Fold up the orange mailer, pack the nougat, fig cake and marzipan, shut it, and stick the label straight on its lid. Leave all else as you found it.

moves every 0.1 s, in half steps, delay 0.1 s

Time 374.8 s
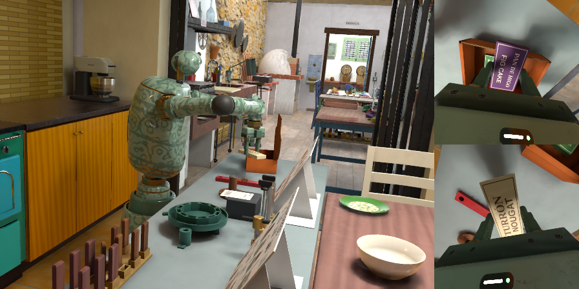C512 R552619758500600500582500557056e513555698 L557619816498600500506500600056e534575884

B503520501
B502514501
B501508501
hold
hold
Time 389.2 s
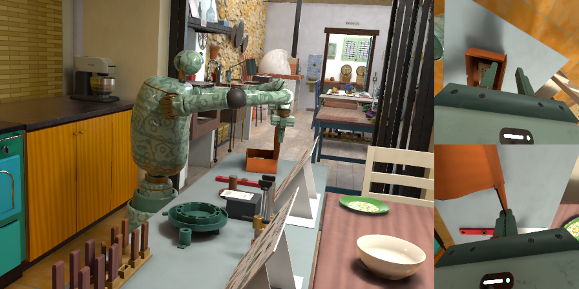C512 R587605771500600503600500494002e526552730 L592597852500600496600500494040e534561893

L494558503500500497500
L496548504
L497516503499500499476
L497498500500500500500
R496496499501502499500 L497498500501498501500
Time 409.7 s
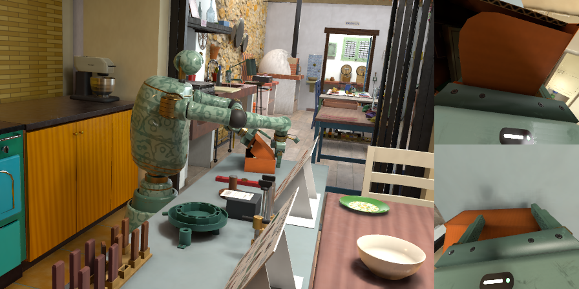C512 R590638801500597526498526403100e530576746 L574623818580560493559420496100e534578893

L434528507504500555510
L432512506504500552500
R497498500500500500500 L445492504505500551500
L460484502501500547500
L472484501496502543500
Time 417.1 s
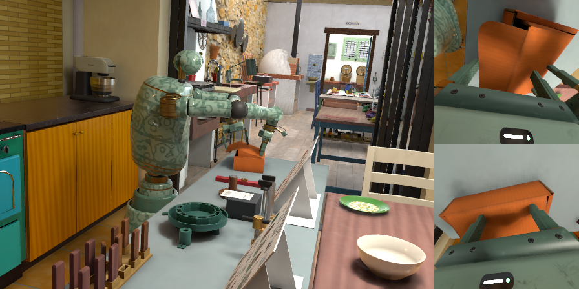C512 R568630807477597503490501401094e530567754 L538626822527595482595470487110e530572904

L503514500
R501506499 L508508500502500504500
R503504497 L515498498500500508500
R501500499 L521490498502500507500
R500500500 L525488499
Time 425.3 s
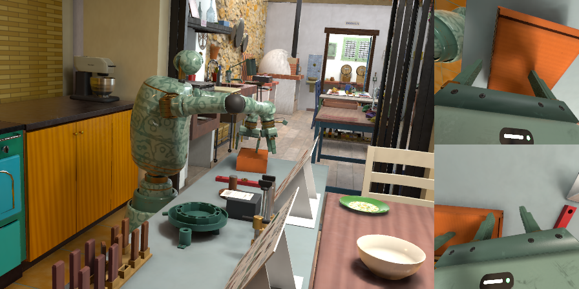C512 R580621780522597497517493402050e525557724 L551630820492600501599508486100e535570889

R500500500500500500496
hold
R501500501500500500496
hold
R501500499500500500496
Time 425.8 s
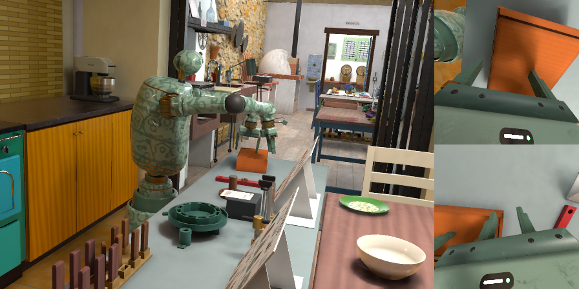C512 R580621780523597497517493402042e525557724 L551630820492600501599508486100e535570889

hold
R500500500500500500496
hold
R501500501500500500496
hold
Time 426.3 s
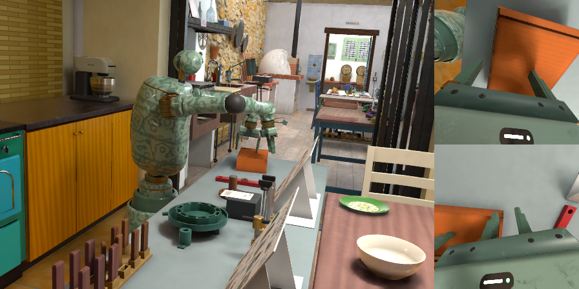C512 R580621780523597497517493402030e525557724 L551630820492600501599508486100e535570889

R491500498497494500500 L496502502
R461496492490472496500 L499468504
R434492486484450494500 L506440508499500504460
R421490485483440492500 L521440516497500500460
R421492482481440494497 L540464528496500496460
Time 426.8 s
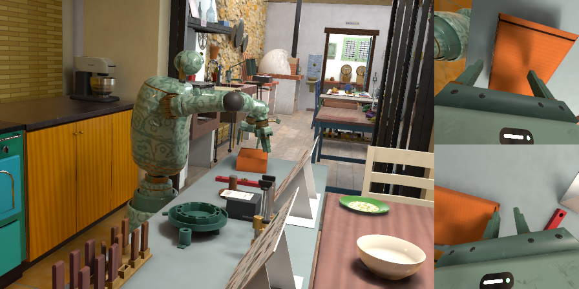C512 R569620778528596495545482412030e521553717 L553621822491600500599509486064e535564891

R425494481480440495497 L566486544494500492460
R431494472481446497500 L582498556492500490460
R437496451487460499500 L588500561491500489485
R444498428493476502500 L579500553492500488500
R452500410494488503500 L545500530
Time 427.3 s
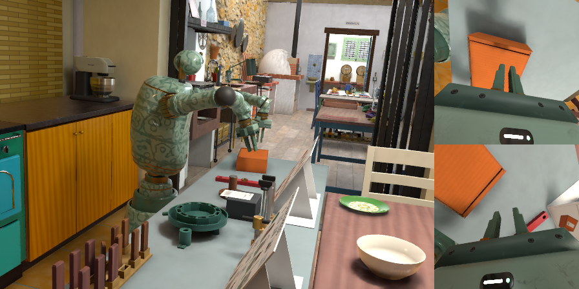C512 R552619767533594495575470440027e511548703 L573620836499600493599500486010e532567899

R457500401496492504500
R457502399496492504500 L500500500
R458502397495492506500
R458502397495492506500
R458502397496494504500
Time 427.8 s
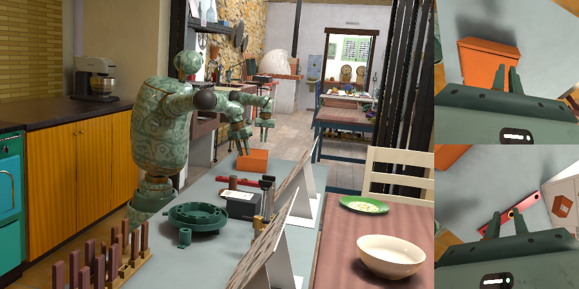C512 R540619738530595494581471448027e487552683 L575620837501600493599498486010e532568900

R458502397496494504500
R458502397495492506500
R460502399495492506500
R460502399494492503500
R460502396493494496500
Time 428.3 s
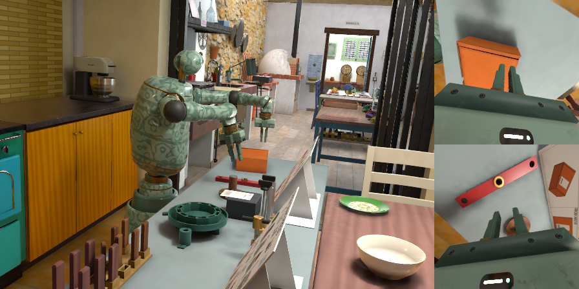C512 R531620714528596493585472455027e458566673 L575620837501600493599498486010e532568900

R461500394490494491500e387572502
R464500394489494485500e386562515
R464500394489494482500e389558526
R462498393488496481500e398554534
R464498394488496481500e408546538
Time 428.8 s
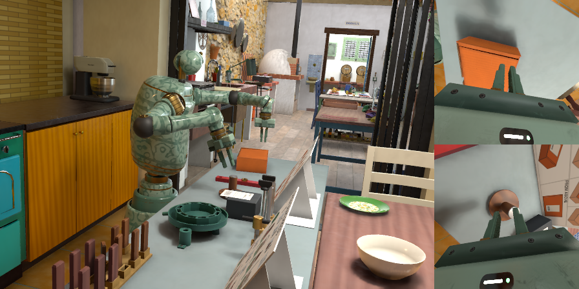C512 R521620684543589487581455463027e429583678 L575620837501600493599498486010e532568900

R465498395488494481500e423540540
R464500397488494481500e434542543
R464498397488494481500e448536539
R464498397489494479500e456530536
R464498397489494479500e469530531
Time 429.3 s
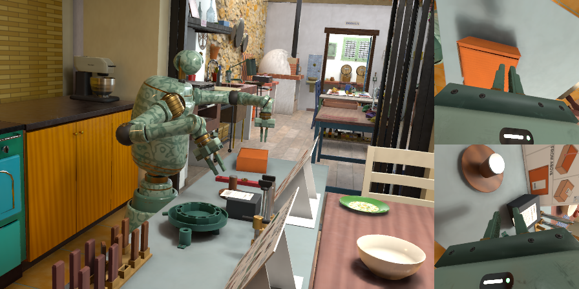C512 R513619660558580483575440472027e413593688 L575620837501600493599498486010e532568900

R469500404488494481500e481526524
R481510423489496485500e495524514
R499524445494498489500e510522504
R522548464e525520493
R536556479e532518489
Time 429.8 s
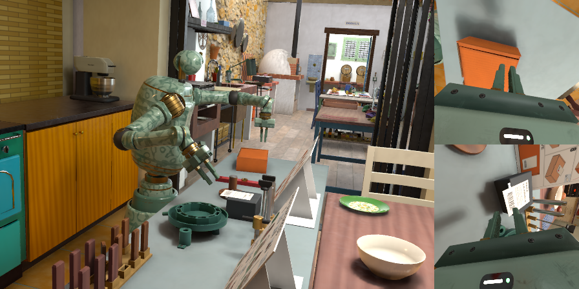C512 R510625641568571480568429479027e413599691 L575620837501600493599498486010e532568900

R525538490
hold
hold
hold
hold
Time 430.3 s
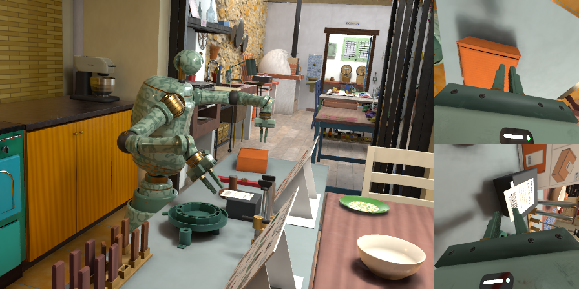C512 R514629640568571480568429479027e416600690 L575620837501600493599498486010e532568900

R506504505500498500500
R515510508497496500500
R530510500
R539504493
R529498492
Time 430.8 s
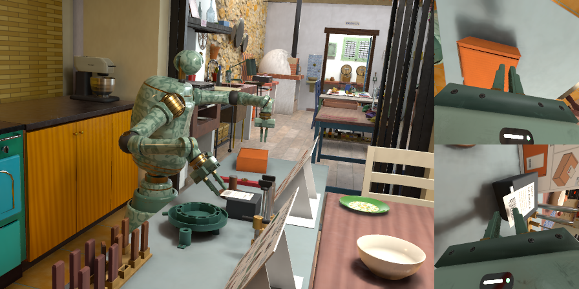C512 R519631640568571480568429481027e419600687 L575620837501600493599498486010e532568900

R511494497500500500473
R500484500e501498499
R499476501e501498499
R494496503
hold
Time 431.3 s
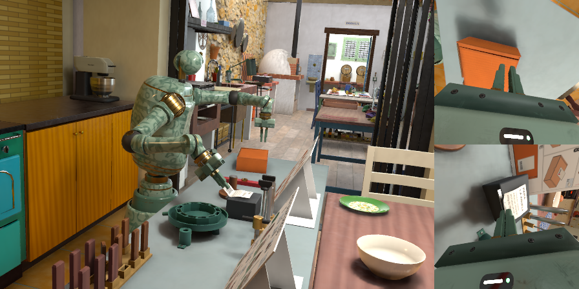C512 R521627639569570480567428481000e421599686 L575620837501600493599498486010e532568900

hold
hold
hold
hold
R496488499
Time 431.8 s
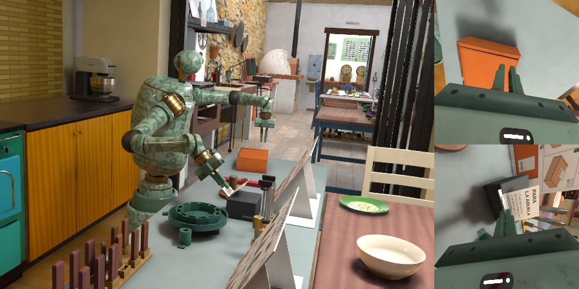C512 R521627639569570480567428481000e421599686 L575620837501600493599498486010e532568900

R499470499
R511446497e511478485
R520430493e523472478
R524412492e529464475
R521408495e529458475
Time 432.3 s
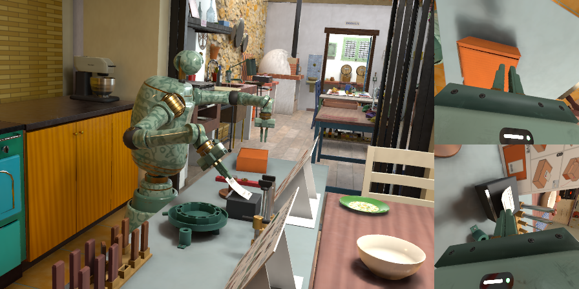C512 R524612638568571480568429481000e425593682 L575620837501600493599498486010e532568900

R511438497e520472483
R504476498
hold
hold
R506502544502500504500
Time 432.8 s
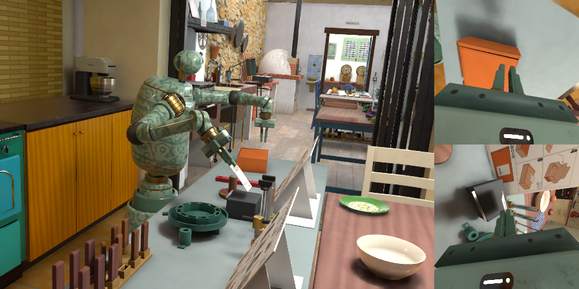C512 R526604638568571480568429481000e427589680 L575620837501600493599498486010e532568900

R514502589503498511500e499494499
R518500611503498514500e504488496
R518500611503498514500e511480491
R518502608503496514500e519476488
R518502608506496514500e529478486
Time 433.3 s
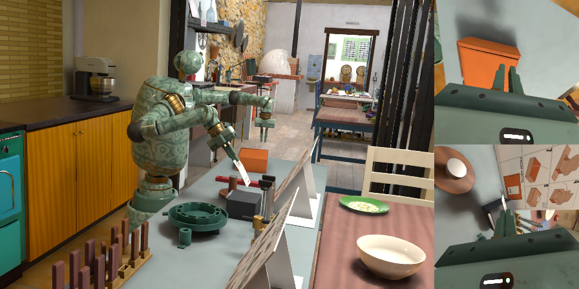C512 R530605664560578483576438480000e429585678 L575620837501600493599498486010e532568900

R519500610506496514500e542472484
R516500610503496514500e546466482
R516500610503496514500e554460482
R518502608505498513500e566456484
R519500610505498513500e577450486
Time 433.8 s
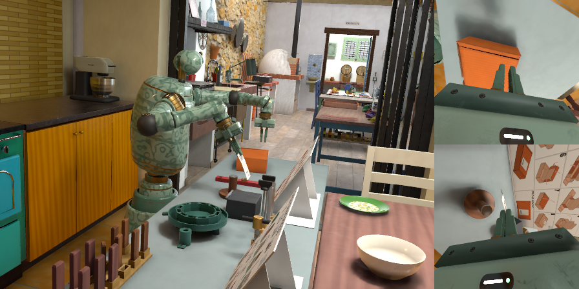C512 R535606692550586487583449480000e442576674 L575620837501600493599498486010e532568899

R518500608503496514500
R516500610505496515500
R518500608505496513500
R518500608505496507500
R521498608e596444525
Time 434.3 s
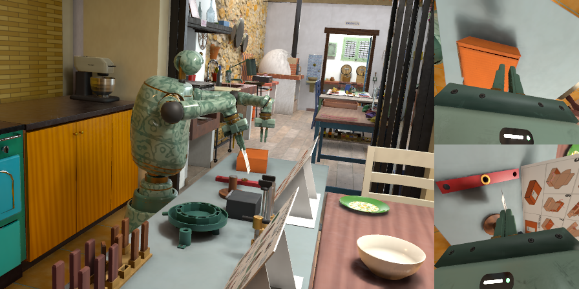C512 R540606724540591491589459481000e466561674 L575620837501600493599498486010e532568900

R522496607500498494500e596444534
R525496606499496489500e597452545
R525498606499496486500
R526496608499496486500
R525496609498496485500
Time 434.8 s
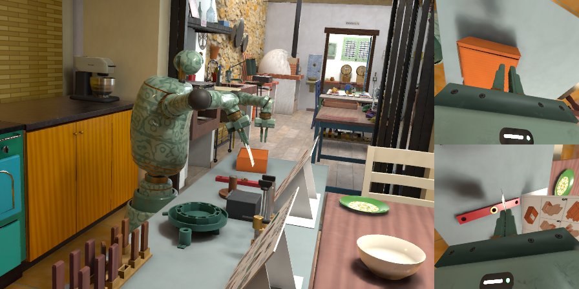C512 R546606749547588490586452484000e493548687 L575620837501600493599498486010e532568900

R525494609499496483500
R525494606499496483500
R526494608499496486500
R523496608499498486500
R523496608498496485500
